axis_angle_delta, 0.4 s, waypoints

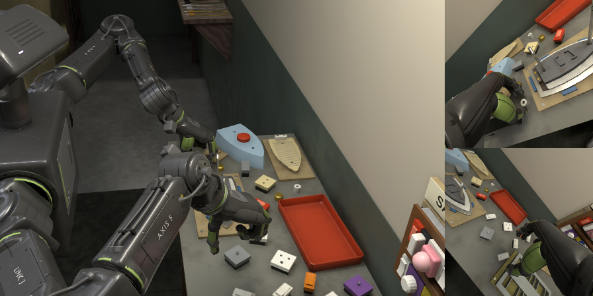R 416 -225 156, 0 -1 -100, 94 34 0, 69, tips 15 5 124, 24 88 126, 6 89 125, -10 40 66, -21 39 60. L 400 199 36, -1 -1 -100, -100 -8 1, 27, tips 14 -26 125, 24 -67 125, 6 -67 125, -10 -42 58, -22 -41 52. Base. Camera 271 -856 782, 15 82 -55, 99 -16 3

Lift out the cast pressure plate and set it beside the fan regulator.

right position: 0.0 0.0 0.0; gripper: 6.7; thumb: 0.0 0.1 0.0; index: 0.0 0.0 0.0; middle: 0.1 -0.1 0.0; ring: 0.0 0.0 0.0; little: 0.0 0.1 0.0
left position: 0.2 1.0 9.8; rotation: -0.78 -0.10 -0.62 1.2; gripper: 3.2; thumb: 0.1 0.2 0.0; index: 0.0 -0.4 0.0; middle: 0.0 -0.4 0.0; ring: 0.0 0.1 0.6; little: 0.1 0.2 0.6
base: 0.0 0.0 0.0
